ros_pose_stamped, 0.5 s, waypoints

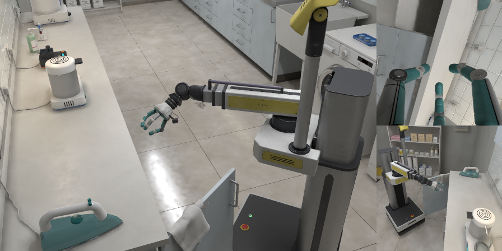R 643 273 944, 43 74 -52, 54 25 80, 45, tips 0 -30 147, 26 15 146, -27 15 146. Camera -251 1560 1963, 39 -74 -55, -90 -44 -3
pose: {position: {x: 0.6429, y: 0.2735, z: 0.9444}, orientation: {x: 0.369, y: 0.790, z: 0.487, w: 0.044}}
gripper: {position: 0.0448}
thumb: {thumb_x: 0.0000, thumb_y: -0.0303, thumb_z: 0.1468}
index: {index_x: 0.0261, index_y: 0.0155, index_z: 0.1462}
middle: {middle_x: -0.0266, middle_y: 0.0151, middle_z: 0.1462}

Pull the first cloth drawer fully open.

pose: {position: {x: 0.7637, y: 0.1543, z: 0.9607}, orientation: {x: 0.327, y: 0.788, z: 0.483, w: 0.196}}
gripper: {position: 0.0446}
thumb: {thumb_x: 0.0000, thumb_y: -0.0305, thumb_z: 0.1469}
index: {index_x: 0.0260, index_y: 0.0153, index_z: 0.1459}
middle: {middle_x: -0.0271, middle_y: 0.0152, middle_z: 0.1464}
